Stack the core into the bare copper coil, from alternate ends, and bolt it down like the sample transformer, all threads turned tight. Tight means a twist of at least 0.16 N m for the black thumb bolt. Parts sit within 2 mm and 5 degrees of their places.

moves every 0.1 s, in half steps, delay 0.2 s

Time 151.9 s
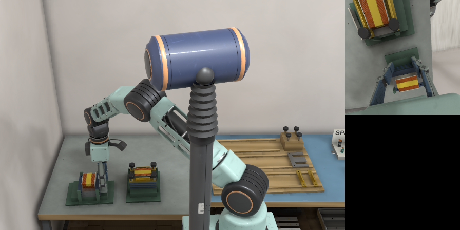C531 R436776593500600500508500400060e482660533

R547422511498480499504
R582434520498464499500
R609460528500448500507
R623482531500440500500
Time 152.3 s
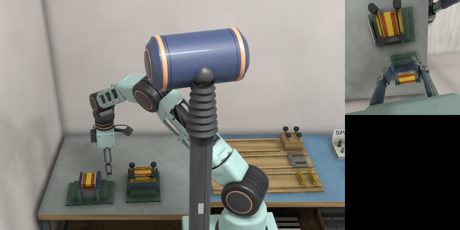C531 R447761595500600500524500403064e491649532

R625494532498436499504
R625500532498436499500
R626500534501436498503e561476520
R627500532501434498500e559482520
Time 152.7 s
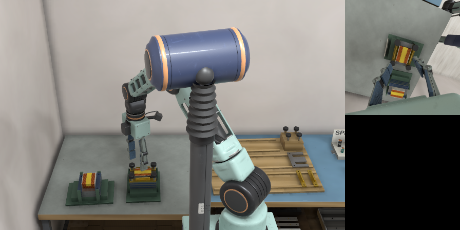C531 R474759602499600500566501425071e507640537

R625500532498436499503e560486522
R627500532498436499500
R626500534500434500503
R624500533501436498500
